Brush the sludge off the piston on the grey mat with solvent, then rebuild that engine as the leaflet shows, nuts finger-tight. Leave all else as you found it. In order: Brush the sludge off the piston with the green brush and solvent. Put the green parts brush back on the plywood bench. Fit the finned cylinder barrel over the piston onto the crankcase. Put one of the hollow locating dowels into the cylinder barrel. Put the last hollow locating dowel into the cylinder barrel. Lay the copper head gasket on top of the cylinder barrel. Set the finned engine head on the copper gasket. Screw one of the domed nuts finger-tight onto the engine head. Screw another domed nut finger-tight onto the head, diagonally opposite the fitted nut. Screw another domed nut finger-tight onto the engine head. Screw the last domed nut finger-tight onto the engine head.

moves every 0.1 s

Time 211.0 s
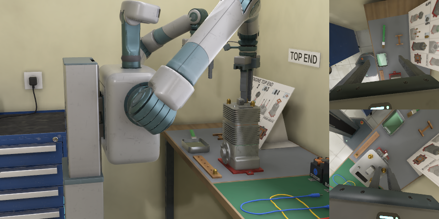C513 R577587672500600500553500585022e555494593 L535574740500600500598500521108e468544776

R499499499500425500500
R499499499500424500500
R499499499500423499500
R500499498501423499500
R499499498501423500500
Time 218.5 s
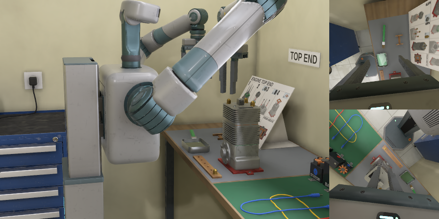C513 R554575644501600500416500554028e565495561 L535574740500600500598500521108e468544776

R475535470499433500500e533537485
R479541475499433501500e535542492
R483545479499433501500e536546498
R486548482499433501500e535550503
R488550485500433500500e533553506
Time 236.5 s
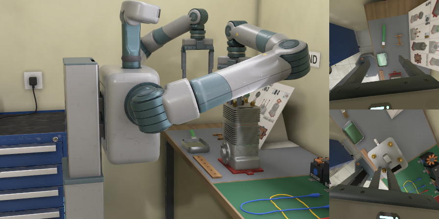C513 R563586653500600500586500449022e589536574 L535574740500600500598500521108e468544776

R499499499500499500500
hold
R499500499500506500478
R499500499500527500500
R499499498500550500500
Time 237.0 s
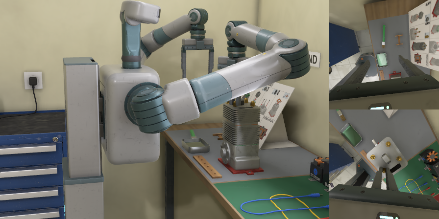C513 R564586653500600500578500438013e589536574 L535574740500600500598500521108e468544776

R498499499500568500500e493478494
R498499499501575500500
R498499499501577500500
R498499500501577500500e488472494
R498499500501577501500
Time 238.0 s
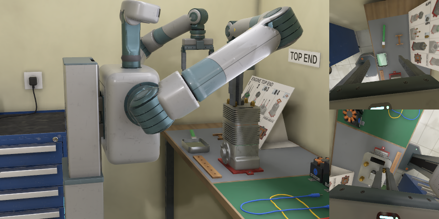C513 R563587652500600499405500469013e579514569 L535574740500600500598500521108e468544776

R498499502501578500500e477468501
R499499502501577500500
R499499502501577500500
R499499502501577500500e471467505
R499499502501577499500
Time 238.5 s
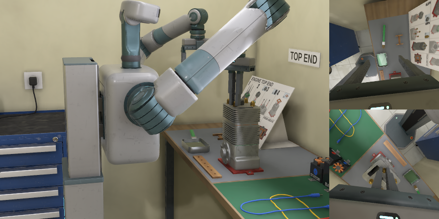C513 R563587652499600499422500562013e569501570 L535574740500600500598500521108e468544776

R500499502501578499500
R500499501500578499500
R500499501500578499500e461469515
R500499501500577499500
R500499501500577499500
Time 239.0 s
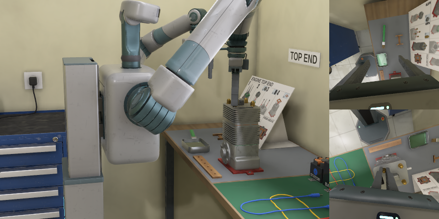C513 R563587653499600500530501595013e555487574 L535574740500600500598500521108e468544776

R500499500500577499500
R500499500500572499500
R500499500500551499500
hold
hold
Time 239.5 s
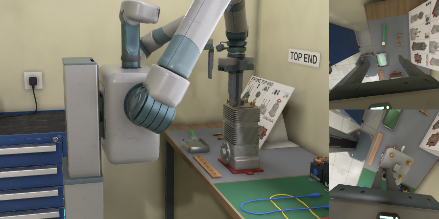C513 R563587653500600500588500547013e540480581 L535574740500600500598500521108e468544776

hold
hold
R499499499500496500510
R499499499500475500509e525512489
R499499499501452500500
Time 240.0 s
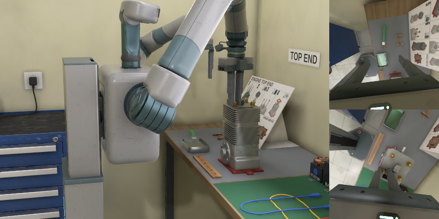C513 R563587653500600499585500552022e541480580 L535574740500600500598500521108e468544776

R500500498501433500500
R501500498501426500500
R500499498500424499500
R499499499500423499500
R499499499500423499500
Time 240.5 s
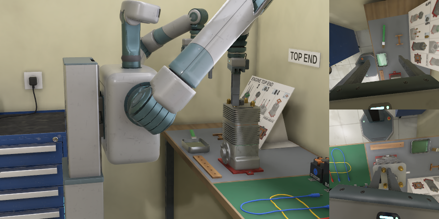C513 R563587653500600500490500600022e560491572 L535574740500600500598500521108e468544776

R499499499500423500500
R500499499500423500500e533534495
R500499499500423500500
R499500498500423500500
R499500498500423500500e526534500
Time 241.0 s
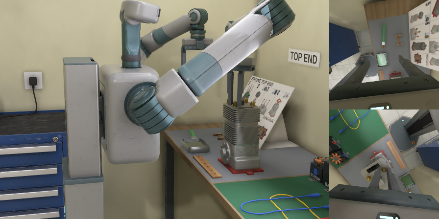C513 R563587653500600500407500537022e573505569 L535574740500600500598500521108e468544776

R499500498500424500500
R500499499500423500500
R499499499500423500500e519533504
R499499499500424500500
R499499499500427500500e511522504
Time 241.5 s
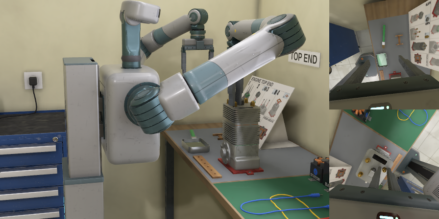C513 R563587653500600500424500434022e582518570 L535574740500600500598500521108e468544776

R499499499500431500500
R499499498500431499500
R499500498500429500500e512526506
R499500498500426500500
R500500499500424500500
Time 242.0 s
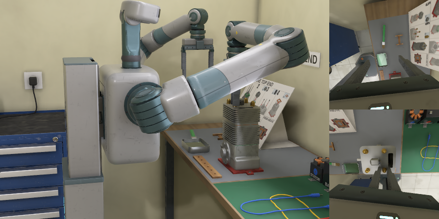C513 R563587653500600500505500400022e587528571 L535574740500600500598500521108e468544776

R499500499500423499500e509526509
R499500499500423499500
R499499498500438499500
R499499498500462500500
hold
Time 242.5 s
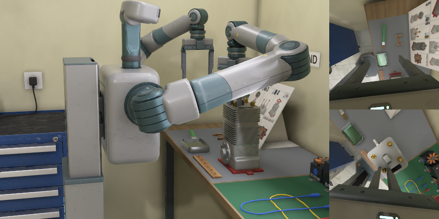C513 R563587653500600500585500448022e590537574 L535574740500600500598500521108e468544776

hold
hold
hold
hold
R499499499500504500478
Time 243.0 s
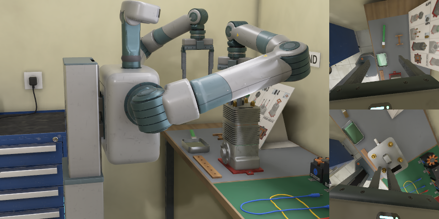C513 R563587653500600500586500449022e590538574 L535574740500600500598500521108e468544776

R499499499500524500500
R499499499500548500500e495484497
R499499499500566500500
R498499499500574500500
R498499499500576500500e490473494
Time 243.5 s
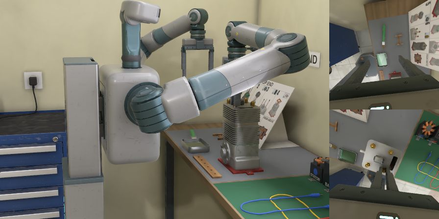C513 R564587653500600500530500405013e588532572 L535574740500600500598500521108e468544776

R498499500500577500500
R498499500500577500500
R498499500501577500500e486471496
R498499500501577500500
R498499501501577500500
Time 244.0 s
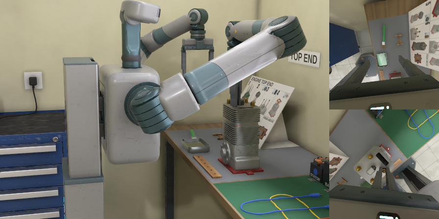C513 R564587652500600499429500430013e583520570 L535574740500600500598500521108e468544776

R498499501501577500500e482470498
R498499501501577500500
R498499501501578500500e477467501
R499499502501578500500
R499499502501577500500
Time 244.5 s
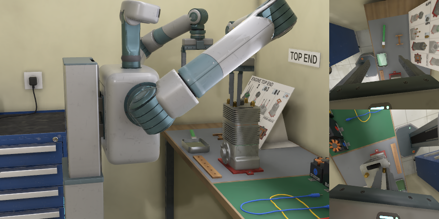C513 R563587652500600500402500521013e575507569 L535574740500600500598500521108e468544776

R499499502501577500500e472467506
R499499502500577500500
R499499501500577499500
R500499501500577499500
R500499501500577499500e462469513
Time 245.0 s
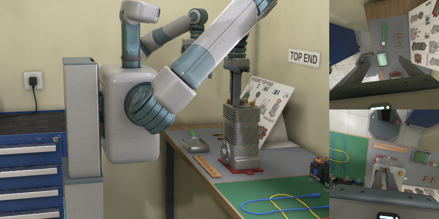C513 R563587653499600500474500597013e562494571 L535574740500600500598500521108e468544776

R500499501500577499500
R500499501500577499500
R500499500500577499500
R500499500500574499500
R500499500500553499500
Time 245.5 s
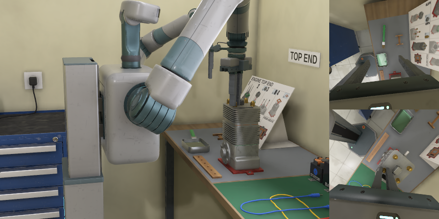C513 R563587653500600500580500560013e546482578 L535574740500600500598500521108e468544776

R499499500500530499500
hold
hold
hold
hold
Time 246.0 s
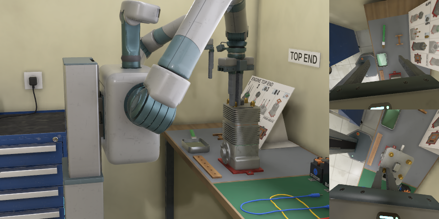C513 R563587653500600500589500546013e541480580 L535574740500600500598500521108e468544776

R499499499500496500510
R499499499500490500509e514507495
R499499499500472500500e529515488
R499500498500453500500
R500500498501437500500
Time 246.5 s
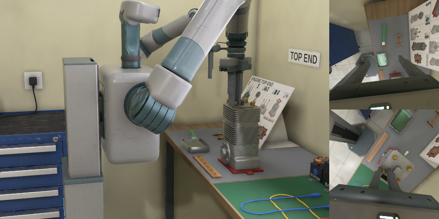C513 R563587653500600500568500573022e547483577 L535574740500600500598500521108e468544776

R500500498501429500500
R500499499500425500500
R499499499500424499500
R499499499500423499500e536533492
R499499499500423500500
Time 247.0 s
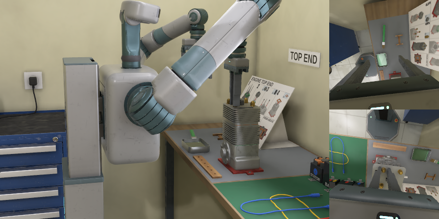C513 R563587653500600500469500595022e564495571 L535574740500600500598500521108e468544776

R499499499500423500500
R500499499500423500500e530534497
R500499498500423500500
R499500498500423500500
R499500498500423500500e523534501
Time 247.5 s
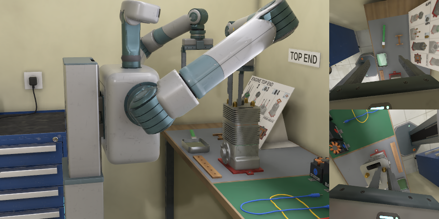C513 R563587653500600500401500516022e576509569 L535574740500600500598500521108e468544776

R499500499500423500500
R499499499500423500500
R499499499500424500500e516528505
R499499499500428500500e511521504
R499500499500431500500
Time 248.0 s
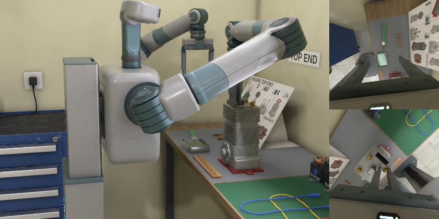C513 R563587653500600500439500421022e583521570 L535574740500600500598500521108e468544776

R499500498500431500500
R499500499500429500500e511526507
R500499499500426499500
R499499499500424499500
R499499498500423499500e510528509
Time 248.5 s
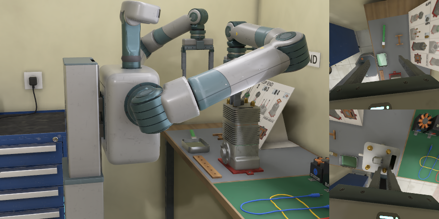C513 R563587653500600500537500407022e588531572 L535574740500600500598500521108e468544776

R499500498500423500500
R500500498500438500500
R499500498499462500500
hold
R498499499500495499500
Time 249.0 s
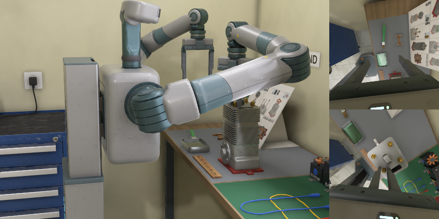C513 R563587653500600500586500449022e590539574 L535574740500600500598500521108e468544776

hold
hold
R500499499500503500478e498493498
R500499499500509500500e495484496
R499499499500526500500e492474493
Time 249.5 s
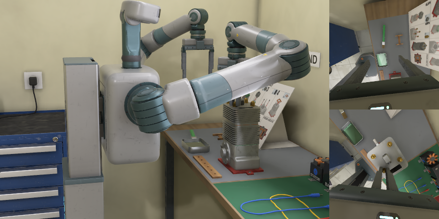C513 R563587653500600500584500445013e590537574 L535574740500600500598500521108e468544776

R499499499500543500500
R498499499500559500500e490473493
R498499499500567500500
R498499499501571500500
R498499499501572500500
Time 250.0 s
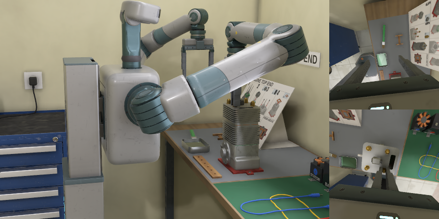C513 R564587653500600500514500401013e586526571 L535574740500600500598500521108e468545776

R498499500501570500500
R498499500501568500500
R498499500501568500500
R498499501501570500500
R498499501501572500500
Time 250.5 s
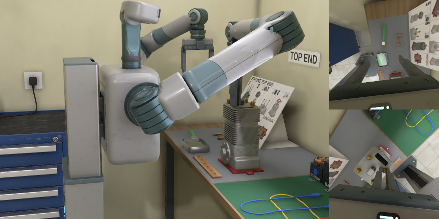C513 R564587652500600499425500434013e581516570 L535574740500600500598500521108e468545776

R498499501501572500500e482472500
R498499501501573500500
R498499502501573500500
R499499502501573500500e476470503
R499499502501572500500
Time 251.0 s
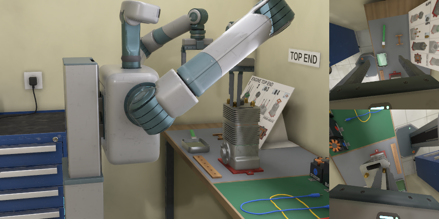C513 R563587652500600499402500521013e573505569 L535574740500600500598500521108e468545776

R499499502501572499500
R499499502500572499500
R500499502500573499500e467469511
R500499501500573499500
R500499501500573499500
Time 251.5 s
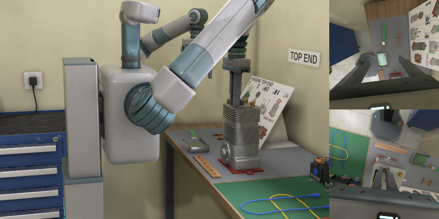C513 R563587652499600500468500595013e560492572 L535574740500600500598500521108e468545776

R500499501500573499500
R500499501500573499500e458473519
R500499501500572499500
R500499500500555499500
hold
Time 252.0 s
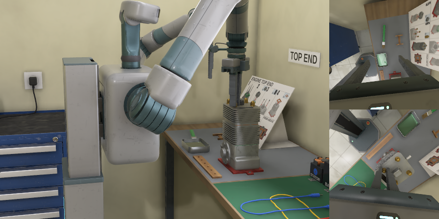C513 R563587653500600500565500576015e545482579 L535574740500600500598500521108e468544776

R500499500501513500500
hold
hold
hold
R500499500500500499513
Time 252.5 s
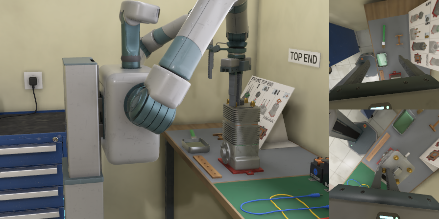C513 R563587653499600500570500572015e543481579 L535574740500600500598500521108e468544776

hold
R499499499
hold
R498493498
R499480497500499500500e508502490
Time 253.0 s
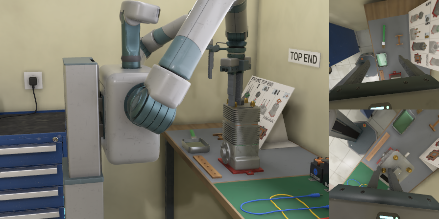C513 R563586653500600500570500571028e542481579 L535574740500600500598500521108e468544776

R499467489500497500500e508499477
R500460469500493500500e514500454
R500460448500489500500e514500435
R500468430500487500500e511501422
R501476422500486500500
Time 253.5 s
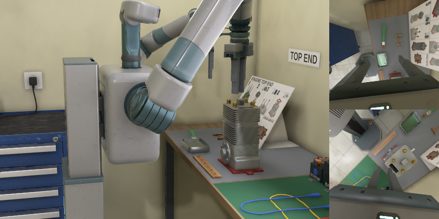C513 R564572637500600500561499579028e546480559 L535574740500600500598500521108e468544776

R500484421500486500500e510513418
R500489427499486500500e511519423
R500493438499488500500
R500496453499491501500
R499498472
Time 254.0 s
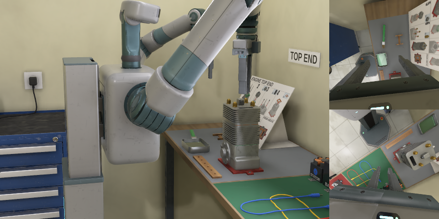C513 R564568611500600501546499589028e549486529 L535574740500600500598500521108e468544776

R499499487
hold
hold
hold
hold
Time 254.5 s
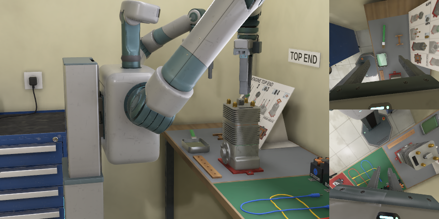C513 R564568609500600500546500589028e549487526 L535574740500600500598500521108e468545776

hold
hold
R498499498
hold
hold
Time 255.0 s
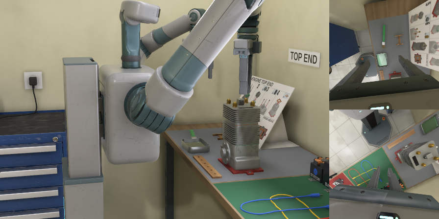C513 R564568609500600500546500589028e549487526 L535574740500600500598500521108e468544776

hold
hold
hold
hold
hold
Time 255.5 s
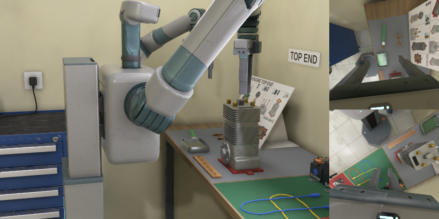C513 R564568609500600500546500589028e549487526 L535574740500600500598500521108e468544776

hold
hold
hold
hold
hold
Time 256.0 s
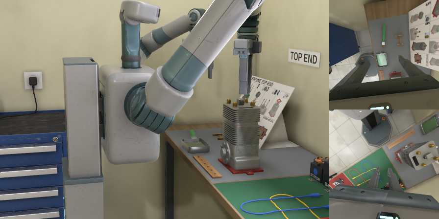C513 R564568609500600500546500589028e549487526 L535574740500600500598500521108e468544776

hold
hold
hold
hold
hold
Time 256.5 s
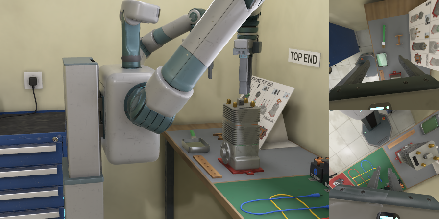C513 R564568609500600500546500589028e549487526 L535574740500600500598500521108e468544776

done
